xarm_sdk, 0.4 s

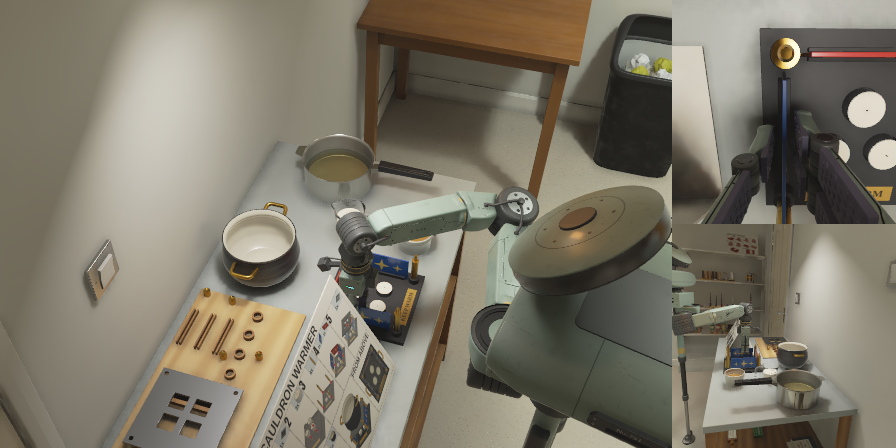R 586 -74 72, 0 -1 -100, 22 -98 1, 16. Base. Camera 46 905 1506, 36 -59 -72, -86 -51 -1
arm.set_servo_cartesian([586.0, -74.5, 71.8, 179.5, 0.2, 12.7])
arm.set_gripper_position(113)
base.move(0.0, 0.0, 0.0)

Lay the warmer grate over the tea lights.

arm.set_servo_cartesian([585.9, -74.5, 76.9, 179.5, 0.2, 12.6])
base.move(-0.2, -0.2, 0.0)
